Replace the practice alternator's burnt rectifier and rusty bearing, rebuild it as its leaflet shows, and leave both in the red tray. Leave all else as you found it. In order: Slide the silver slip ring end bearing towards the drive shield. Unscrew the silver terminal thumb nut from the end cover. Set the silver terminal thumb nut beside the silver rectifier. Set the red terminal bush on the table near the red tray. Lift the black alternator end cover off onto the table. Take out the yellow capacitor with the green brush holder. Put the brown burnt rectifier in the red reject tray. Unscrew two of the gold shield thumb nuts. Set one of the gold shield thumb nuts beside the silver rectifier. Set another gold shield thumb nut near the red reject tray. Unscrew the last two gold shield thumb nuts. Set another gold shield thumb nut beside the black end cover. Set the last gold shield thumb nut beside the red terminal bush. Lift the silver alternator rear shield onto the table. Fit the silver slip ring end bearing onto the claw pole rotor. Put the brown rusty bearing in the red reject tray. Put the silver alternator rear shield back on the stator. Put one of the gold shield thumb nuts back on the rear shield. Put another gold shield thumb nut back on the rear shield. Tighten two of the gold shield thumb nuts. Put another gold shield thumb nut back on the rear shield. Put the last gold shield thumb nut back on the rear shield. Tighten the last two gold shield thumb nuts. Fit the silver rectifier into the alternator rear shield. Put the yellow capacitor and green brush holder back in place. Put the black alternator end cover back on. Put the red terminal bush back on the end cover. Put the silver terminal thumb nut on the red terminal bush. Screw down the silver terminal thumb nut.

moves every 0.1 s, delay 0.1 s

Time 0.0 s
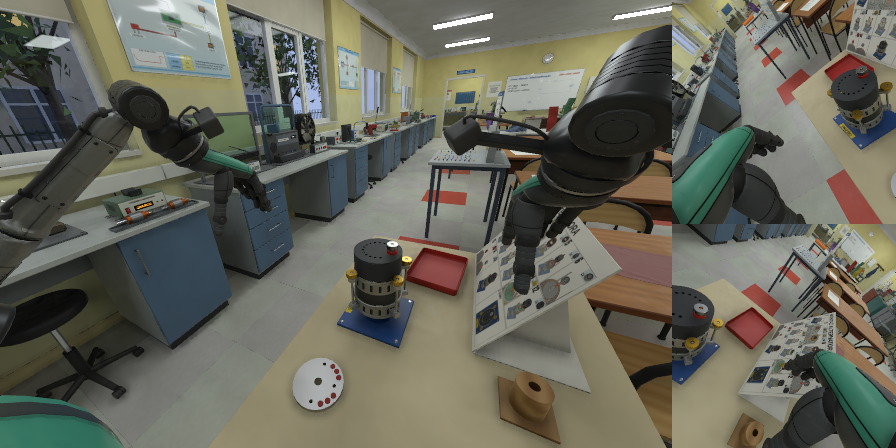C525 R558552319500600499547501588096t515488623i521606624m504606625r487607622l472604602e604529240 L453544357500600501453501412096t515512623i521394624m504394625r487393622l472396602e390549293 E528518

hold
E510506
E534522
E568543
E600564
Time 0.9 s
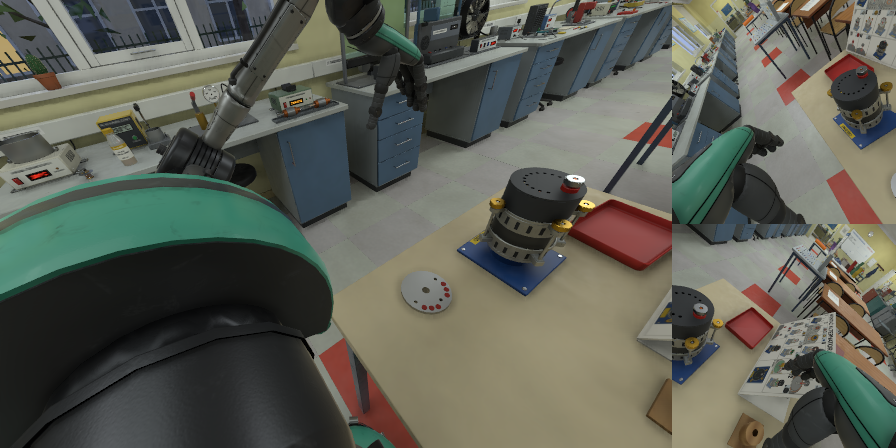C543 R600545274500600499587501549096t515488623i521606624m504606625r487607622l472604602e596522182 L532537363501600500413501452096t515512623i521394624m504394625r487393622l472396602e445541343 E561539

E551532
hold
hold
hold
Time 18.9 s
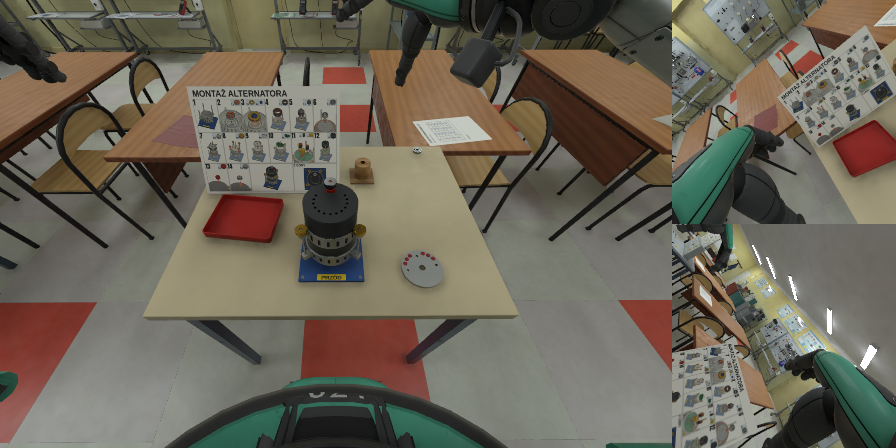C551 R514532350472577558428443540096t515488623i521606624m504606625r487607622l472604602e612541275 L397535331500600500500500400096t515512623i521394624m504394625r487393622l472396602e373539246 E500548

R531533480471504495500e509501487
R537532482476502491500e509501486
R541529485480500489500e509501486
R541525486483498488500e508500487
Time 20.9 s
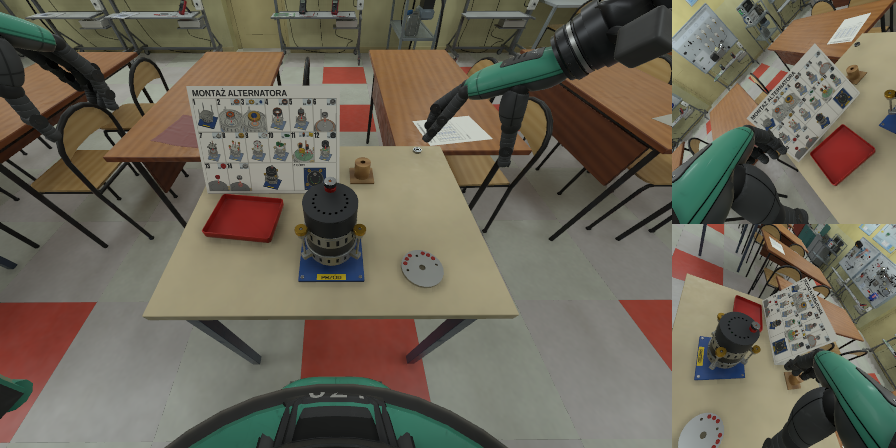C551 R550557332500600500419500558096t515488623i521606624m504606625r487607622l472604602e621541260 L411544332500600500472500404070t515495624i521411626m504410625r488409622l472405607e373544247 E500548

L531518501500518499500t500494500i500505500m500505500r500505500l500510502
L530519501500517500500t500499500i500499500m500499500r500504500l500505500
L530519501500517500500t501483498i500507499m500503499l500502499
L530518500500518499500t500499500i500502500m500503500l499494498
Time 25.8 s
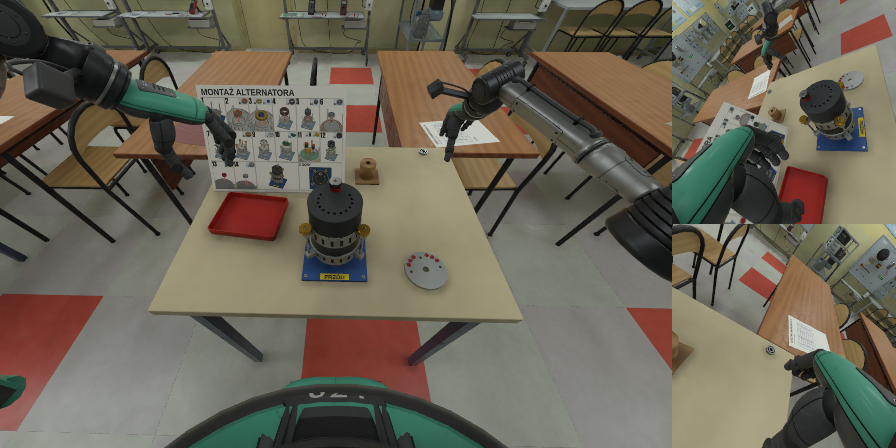C551 R574597393500600500520500598096t515488623i521606624m504606625r487607622l472604602e594553288 L445565333500600500417500444052t515486624i521420625m504420625r488419622l473418609e384560263 E500548

R511500495500502500500 B499497511
R512499494500502500500 B499497513
R513500493500503500500 B499497514
R514500492500503500500 B499497514
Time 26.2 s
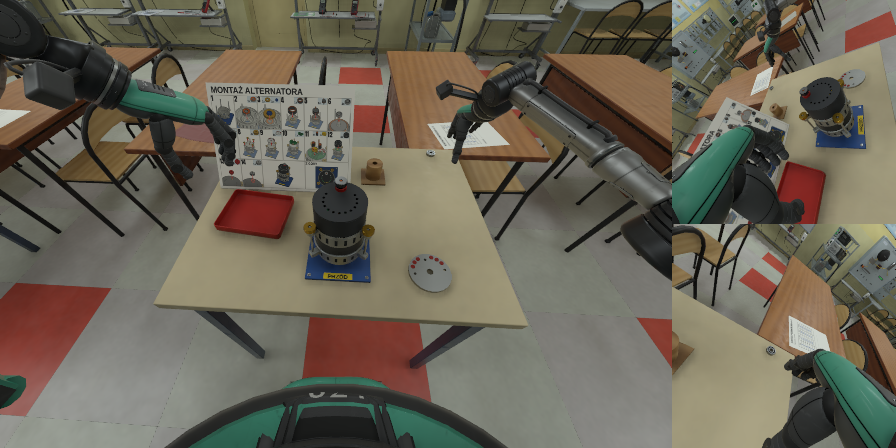C551 R579597391500600500523500597096t515488623i521606624m504606625r487607622l472604602e598553285 L445565333500600500417500444052t515486624i521420625m504420625r488419622l473418609e384560263 E500548

R514500492500503500500 B499497515
R516500492500503500500 B499497516
R515499491500503500500 B499496517
R516499490500504500500 B499496518
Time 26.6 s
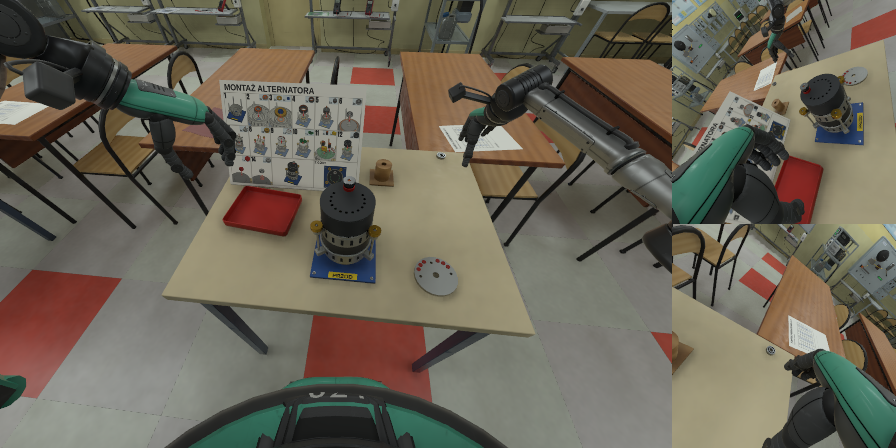C551 R586597387500600500528500596096t515488623i521606624m504606625r487607622l472604602e602553282 L445565333500600500417500444052t515486624i521420625m504420625r488419622l473418609e384560263 E500548

R518500489500504500500 B499496519
R518500488499504500500 B499495520
R518500488499504500500 B499495521
R519500488500504500500 B499496521
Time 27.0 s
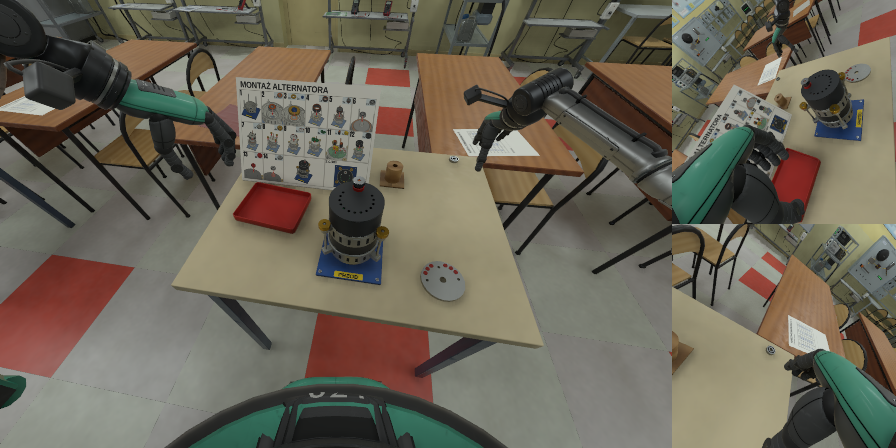C551 R593597383500600499534500594096t515488623i521606624m504606625r487607622l472604602e607553277 L445565333500600500417500444052t515486624i521420625m504420625r488419622l473418609e384560263 E500548

R519500487500504500500 B499496521
R518499486500504500500 B499495522
R519500485500505500500e512494486 B498495523
R520500485500505500500 B498495524
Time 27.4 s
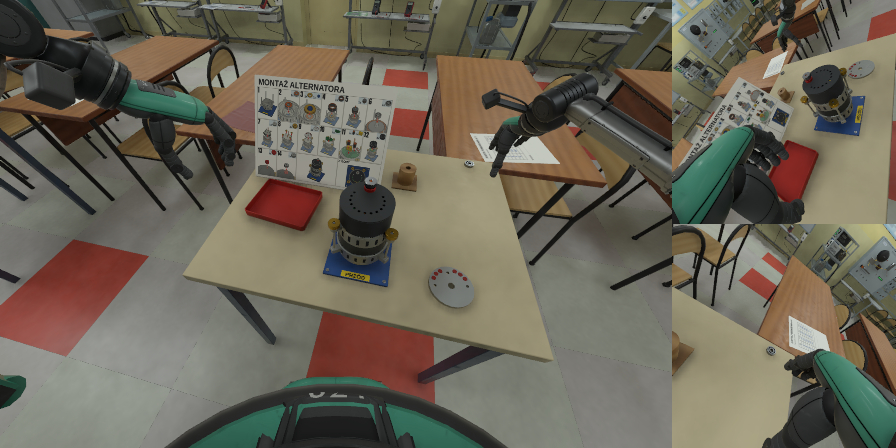C551 R601597377500600500539500592096t515488623i521606624m504606625r487607622l472604602e612553271 L445565333500600500417500444052t515486624i521420625m504420625r488419622l473418609e384560263 E500548

R520499484500504500500 B499495524
R519499483500504501500 B499495524
R519500484500505501500 B498495524
R519500483499505500500 B498494525
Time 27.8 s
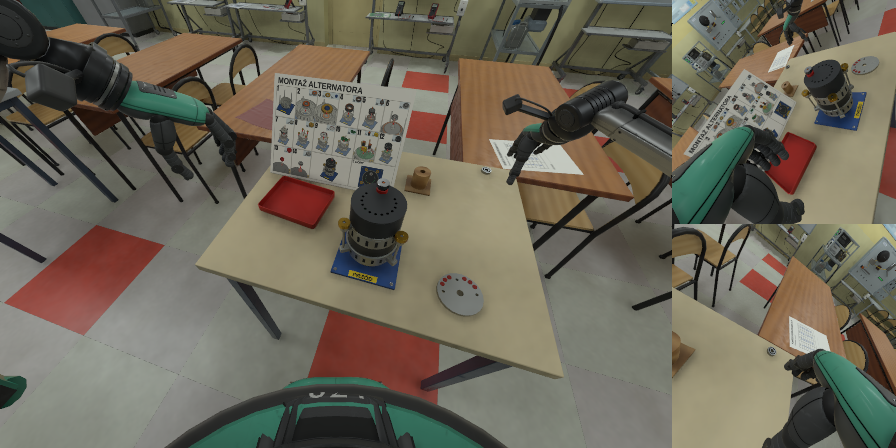C551 R610597370500600500546500589096t515488623i521606624m504606625r487607622l472604602e617550264 L445565333500600500417500444052t515486624i521420625m504420625r488419622l473418609e384560263 E500548

R520500481499505500500 B499494525
R519499481500505500500 B499495525
R519500482500505500500 B499495525
R517500482500505500500 B498494525
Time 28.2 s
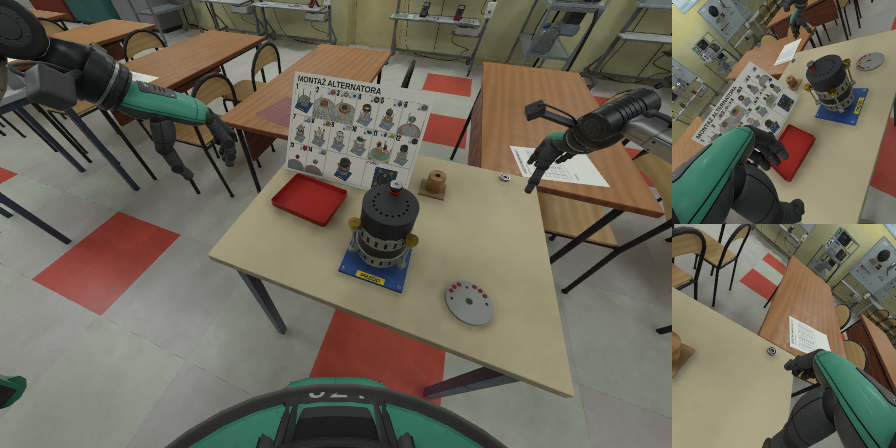C551 R618597362500600500552500585096t515488623i521606624m504606625r487607622l472604602e621548257 L445565333500600500417500444052t515486624i521420625m504420625r488419622l473418609e384560263 E500548

R517500480500505500500 B498494525
R518499479500505500500 B499495525
R518499480499505500500 B499495525
R516500481499505500500 B498495524
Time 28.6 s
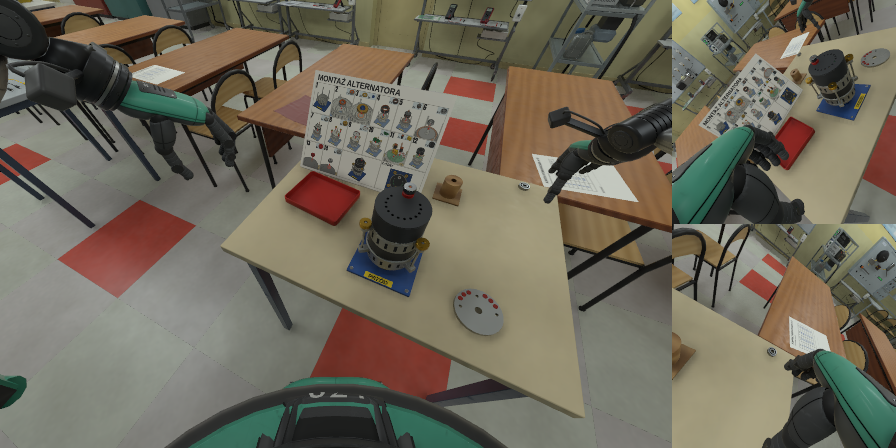C551 R626597354500600500559500581096t515488623i521606624m504606625r487607622l472604602e624544249 L445565333500600500417500444052t515486624i521420625m504420625r488419622l473418609e384561264 E500548

R515500480500505500500 B498495524
R516500479500504500500 B499495524
R515500480500504500500 B499494524
R514500480500505500500 B499495523
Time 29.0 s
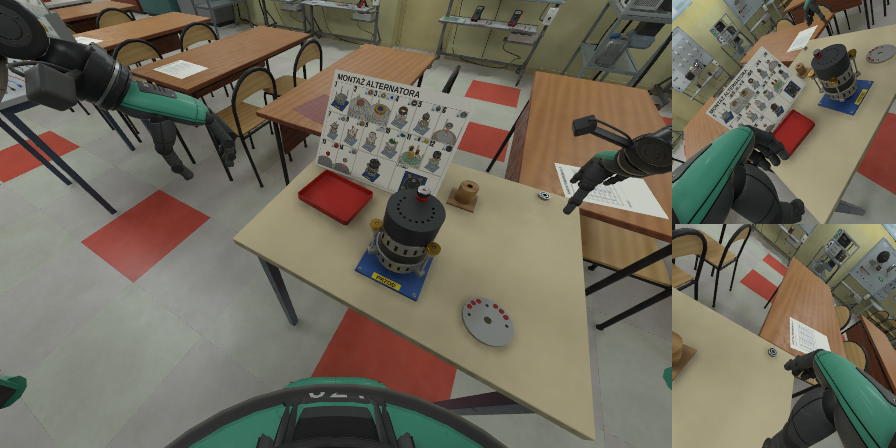C551 R633597345500600500564500577096t515488623i521606624m504606625r487607622l472604602e627539241 L445565333500600500417500444052t515486624i521420625m504420625r488419622l473418609e384560263 E500548

R514500481499505500500 B498495523
R513499481499504500500 B498495522
R511499480500504500500 B499495522
R512500480500504501500 B499496521
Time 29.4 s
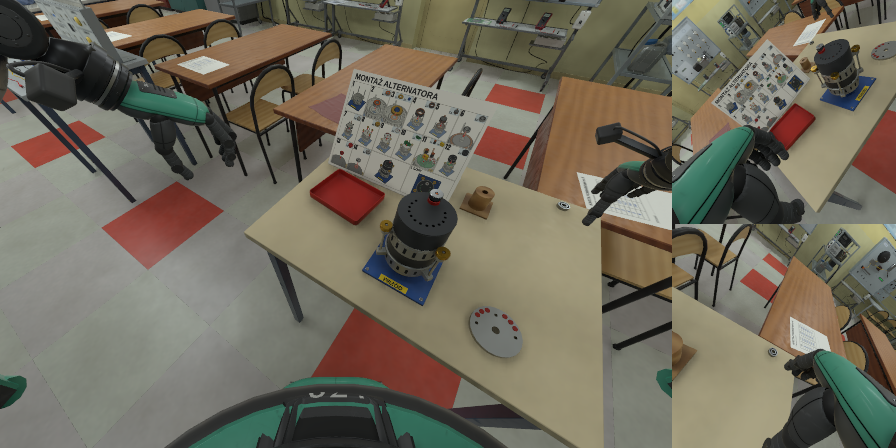C551 R638597336500600500569500572096t515488623i521606624m504606625r487607622l472604602e628533234 L445565333500600500417500444052t515486624i521420625m504420625r488419622l473418609e384560263 E500548

R511501482500504501500 B499496520
R510499483500504500500 B499496519
R509499483500504500500 B499496519
R509500483500503500500 B499496518
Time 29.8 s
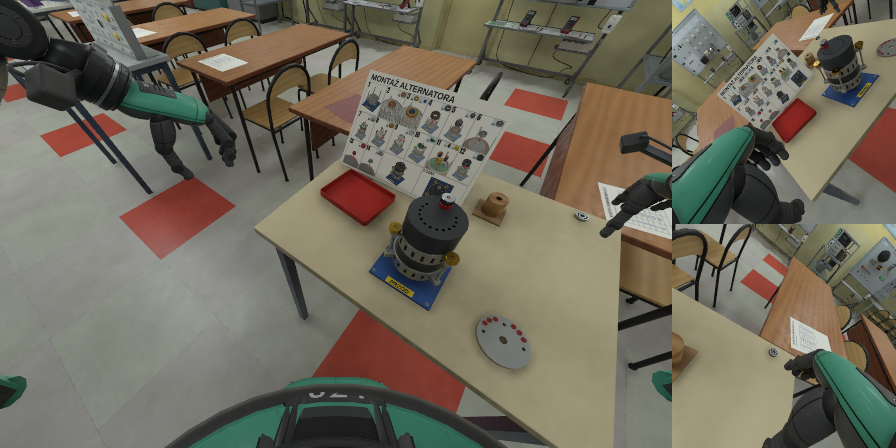C551 R643597328500600500574500568096t515488623i521606624m504606625r487607622l472604602e628527228 L445565333500600500417500444052t515486624i521420625m504420625r488419622l473418609e384560263 E500548

R509500484500503500500 B499496517
R508500485499503500500 B499496517
R507500485499503500500e498494490 B499497516
R506499486500503500500e498495490 B499497514
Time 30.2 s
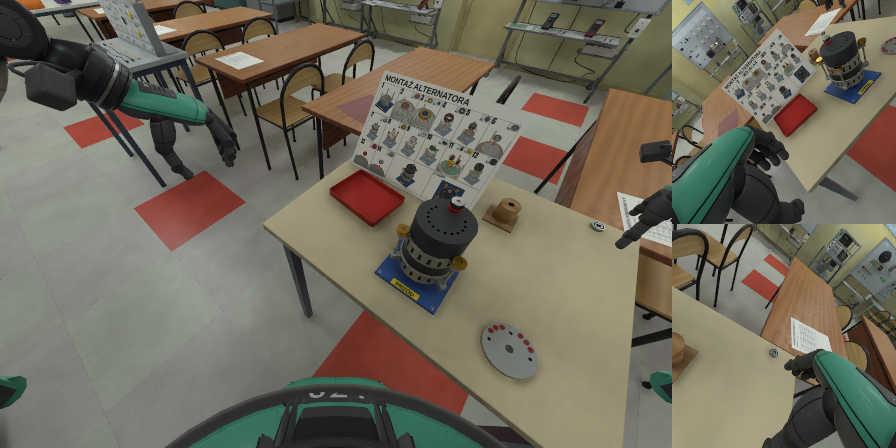C551 R646597322500600499577500564096t515488623i521606624m504606625r487607622l472604602e627523224 L445565333500600500417500444052t515486624i521420625m504420625r488419622l473418609e384560263 E500548

R505499487500503500500 B499497513
R506499489500503500500 B499497513
R505501489 B499498512
R504500490500501500500 B499498510
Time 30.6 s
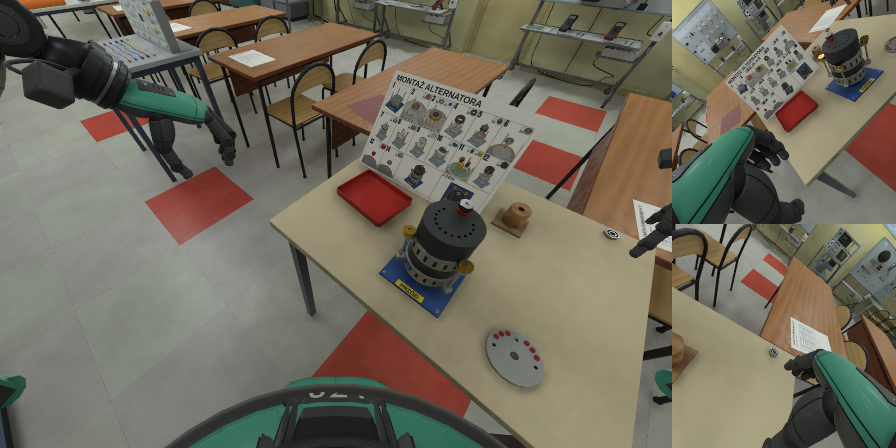C551 R649597316500600500580500561096t515488623i521606624m504606625r487607622l472604602e626520220 L445564333500600500417500444052t515486624i521420625m504420625r488419622l473418609e384560263 E500548

R503499491500502500500 B500498509
R503500492500502500500 B500498508
R503500494 B500498507
R503500495500501500500 B499499505
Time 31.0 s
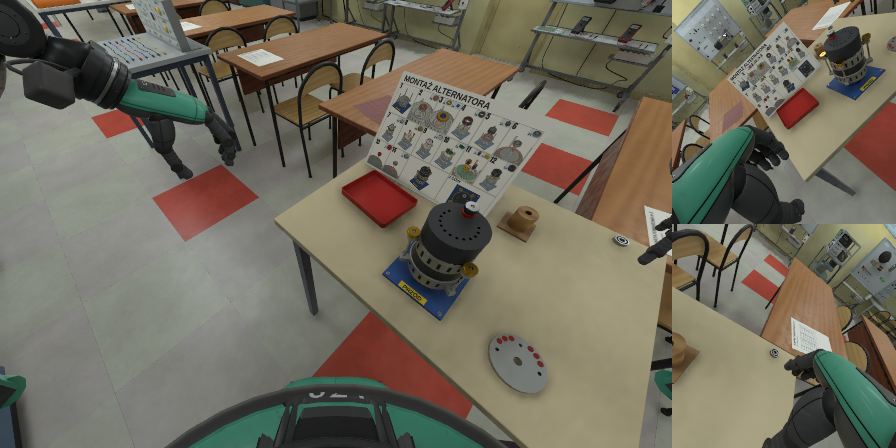C551 R650597312500600500581500559096t515488623i521606624m504606625r487607622l472604602e625517218 L445565333500600500417500444052t515486624i521420625m504420625r488419622l473418609e384560262 E500548

R502500496 B499499504
R500499496500501500500 B500499503
B500499503
R501500500
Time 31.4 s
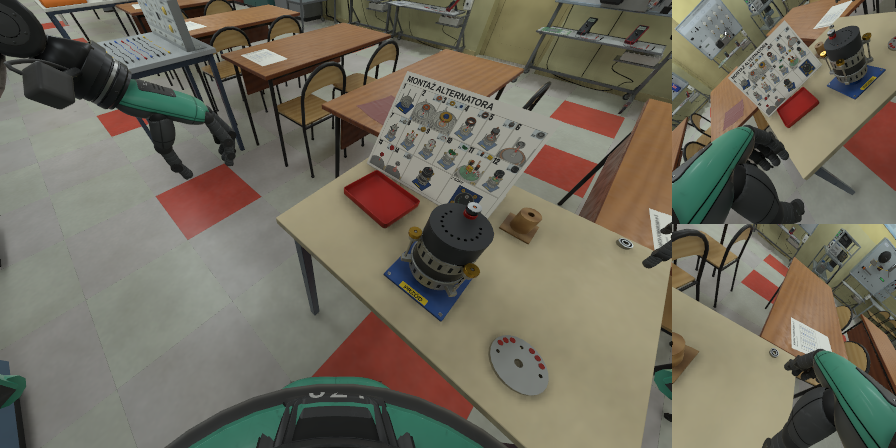C551 R651597311500600500582500558096t515488623i521606624m504606625r487607622l472604602e625516217 L445564333500600500417500444052t515486624i521420625m504420625r488419622l473418609e384560263 E500548

hold
hold
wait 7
Ri499500500m500490500r500496501
Ri497500500m500465493r500476499l501488505
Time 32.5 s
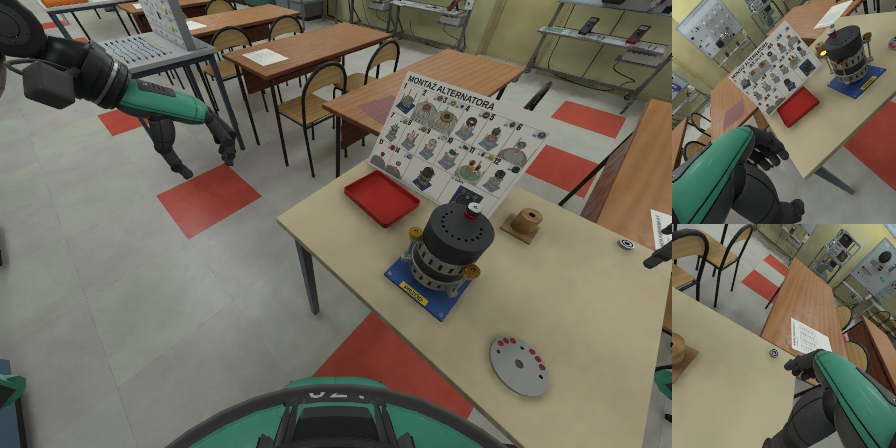C551 R651597311500600500582500558096t515488623i521606624m504606625r487607622l472604602e625516217 L445564333500600500417500444052t515486624i521420625m504420625r488419622l473418609e384560262 E500548

Ri495500500m501445471r501442481l505457504
Ri495500500m502451457r502440455l507437481
Rm502473461r502461451l506450455
Rm501492479r501488467l502478458
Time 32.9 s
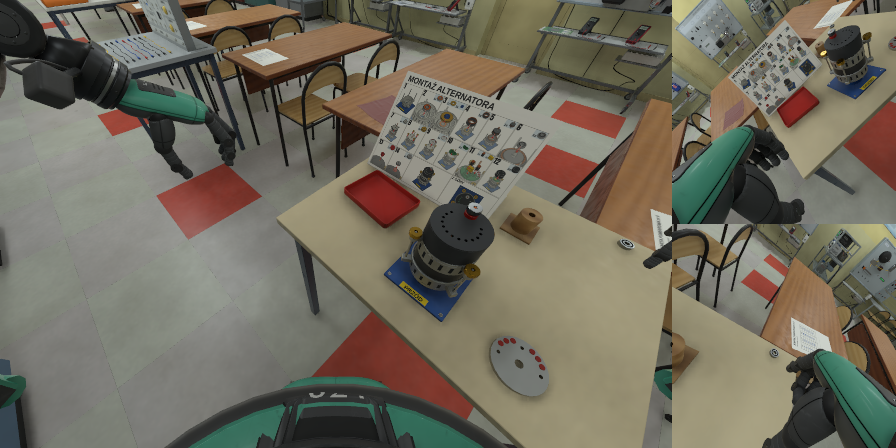C551 R651597311500600500582500558073t515488623i516605624m505548591r489543591l477549597e625516217 L445564333500600500417500444052t515486624i521420625m504420625r488419622l473418609e384560262 E500548

Rm500498493r501499488l501498475
Rm500499495l501500495
Rr500501495l501500496
Rr500500498l500500498
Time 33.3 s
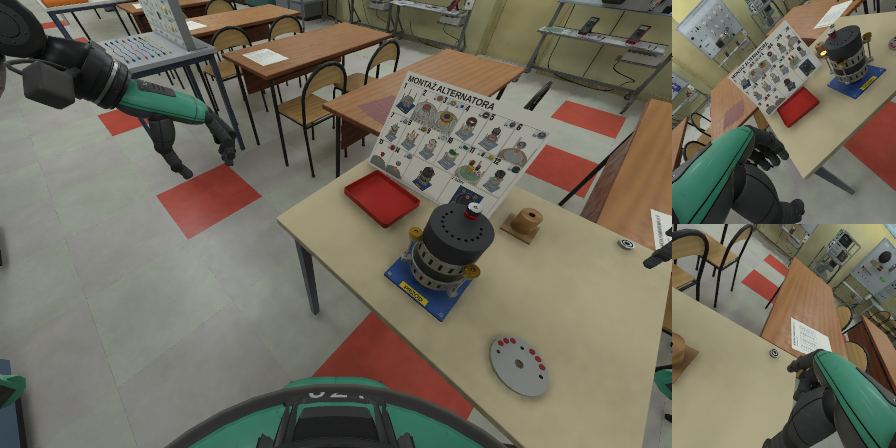C551 R651597311500600500582500558072t515488623i515605624m506543576r490539570l479538562e625516217 L445564333500600500417500444052t515486624i521420625m504420625r488419622l473418609e384560262 E500548

Rm500500499r500500498
Rr500500498l500500499
Rr500500498
Rr500501499
R503502502
R512508508
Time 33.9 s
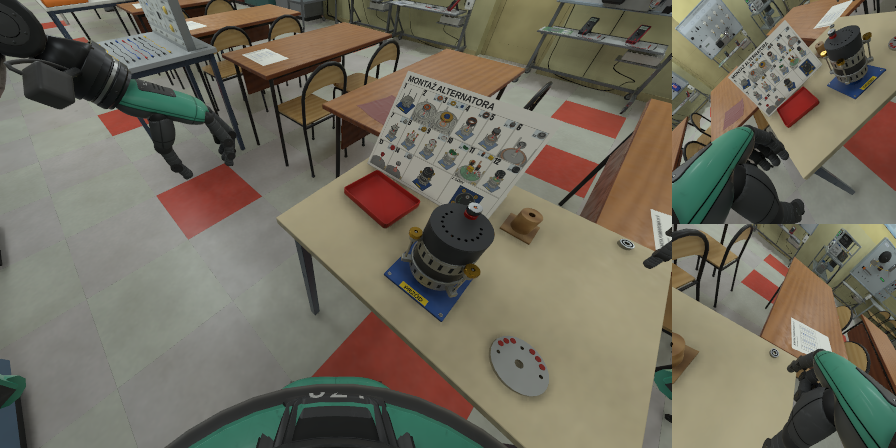C551 R651597311500600500582500558072t515488623i515605624m506543575r490540566l479539560e625516217 L445564333500600500417500444052t515486624i521420625m504420625r488419622l473418609e384560262 E500548

R522515515
R530521520
R534525523
R536526524
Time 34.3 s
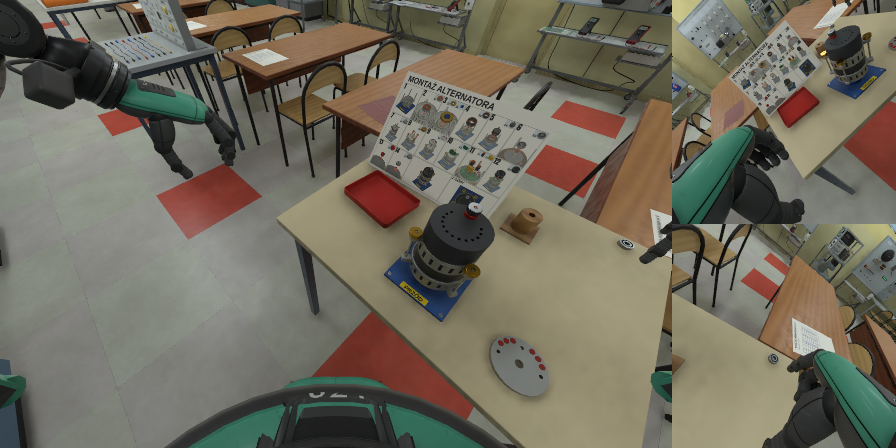C551 R662604318499600499582501558072t515488623i515605624m506543575r490540566l479539560e627522223 L445564333500600500417500444052t515486624i521420625m504420625r488419622l473418609e384560262 E500548

R534527524
R531532521
R526534518
R520531514
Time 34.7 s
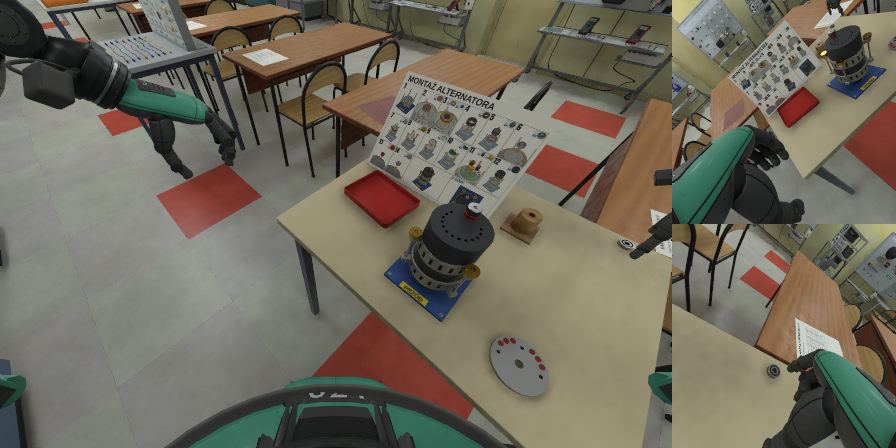C551 R676617327499600499581501558072t515488623i515606624m506543575r490540566l479539560e628536237 L445564333500600500417500444052t515486624i521420625m504420625r488419622l473418609e384560262 E500548

R513523509
R506511504
hold
hold
